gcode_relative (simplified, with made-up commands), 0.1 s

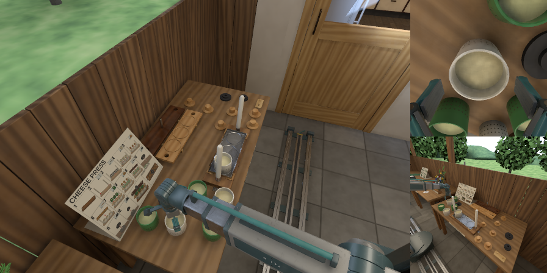R 606 -111 88, 0 0 -100, 64 -77 0, 96. Base. Camera 329 216 1030, 25 -64 -73, -93 -36 -1

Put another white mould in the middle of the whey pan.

G91 G1 X-0.1 Y0.0 Z-8.1
